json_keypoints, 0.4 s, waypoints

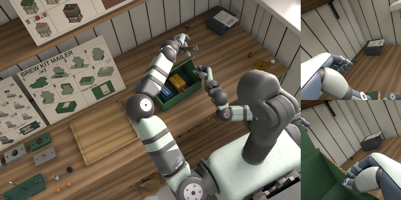R 570 -104 965, 85 52 -13, 52 -85 0, 0, tips 11 33 104, 15 45 105, 3 45 106, -10 44 102. L 595 -88 1103, -3 -42 -91, -90 40 -16, 70, tips 13 2 105, 18 -81 106, 3 -81 106, -11 -82 102. Base. Camera -107 309 2030, 50 -13 -85, -44 -89 -13
{"right": {"points": [468.1, -166.0, 981.0, 564.4, -95.4, 965.2, 574.8, -112.5, 965.3], "thumb": [11.2, 33.0, 104.4], "index": [15.5, 44.7, 105.4], "middle": [3.2, 45.1, 105.9], "ring": [-10.1, 44.2, 101.6]}, "left": {"points": [598.5, -37.6, 1211.5, 554.1, -69.7, 1095.6, 635.7, -106.2, 1109.8], "thumb": [12.7, 1.8, 104.9], "index": [17.9, -81.4, 105.7], "middle": [3.2, -81.1, 105.5], "ring": [-11.0, -81.7, 102.3]}, "base": [0.0, 0.0, 0.000]}

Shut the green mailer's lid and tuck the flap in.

{"right": {"points": [468.5, -165.7, 981.2, 564.6, -94.8, 965.6, 575.2, -112.1, 965.7], "thumb": [13.5, 51.5, 96.9], "index": [16.4, 31.7, 99.7], "middle": [3.6, 37.2, 101.9], "ring": [-10.1, 43.5, 100.6]}, "left": {"points": [575.4, -34.8, 1182.9, 532.8, -68.1, 1066.2, 616.7, -103.4, 1082.3], "thumb": [12.1, 3.8, 104.1], "index": [17.8, -80.5, 105.7], "middle": [3.3, -80.5, 105.5], "ring": [-11.0, -81.9, 102.2]}}
